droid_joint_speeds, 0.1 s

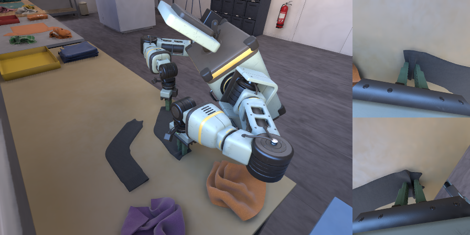R joints 131 13 -93 122 93 -85 -44, 347 1 14, 1 0 -100, -46 -89 -1, 16. L joints 143 80 -106 143 -88 88 91, 336 316 15, 0 0 -100, 47 -88 0, 16. Torso joints 278. Base. Camera 461 872 626, -14 -78 -61, -98 17 0

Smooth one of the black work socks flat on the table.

[0.00, 0.02, 0.00, 0.03, -0.02, 0.01, 0.01, 0.91, 0.00, -0.03, 0.00, -0.02, 0.03, 0.02, 0.01, 0.91, 0.000, 0.000, 0.000, 0.00]
